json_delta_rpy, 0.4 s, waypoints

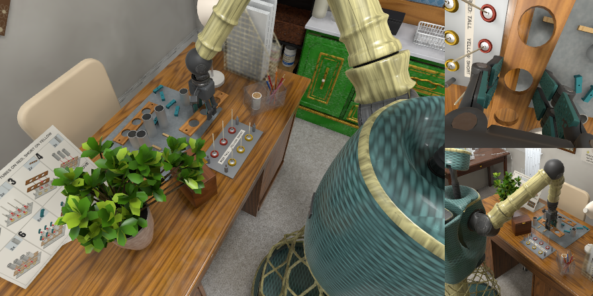R 629 -369 149, 1 -2 -100, 96 -26 1, 55. Base. Camera 296 335 942, 21 -56 -80, -95 -32 -3

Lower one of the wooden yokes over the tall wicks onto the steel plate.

{"arm": {"position": {"x": -72.3, "y": 23.5, "z": 31.2}, "rotation": {"roll": -0.9, "pitch": 0.7, "yaw": 2.8}, "grip": 0.41}, "base": {"forward": -0.1, "left": 0.0, "turn_left": 0.0}}
